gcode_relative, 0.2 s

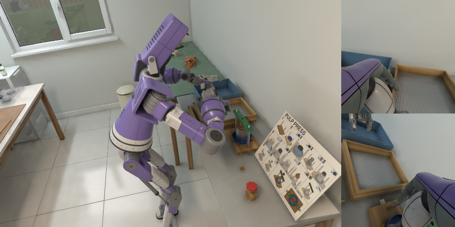R 432 -40 167, 9 -6 -99, 78 63 4, 29, tips 15 18 124, 15 81 126, 6 43 75, -10 40 66. L 454 284 142, 22 -60 -77, -94 -34 0, 27, tips 15 -18 124, 15 -76 126, 6 -43 74, -10 -40 66. Base. Camera 33 -1211 998, 7 84 -54, 98 -16 -12

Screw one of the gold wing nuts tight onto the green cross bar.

T1 G91 G1 X-22.4 Y33.2 Z-35.1 A-2.2 B-1.1 C13.5 S22.8
T1 M100 (thumb) -0.2 -1.5 0.1
T1 M100 (index) -0.2 -3.7 0.1
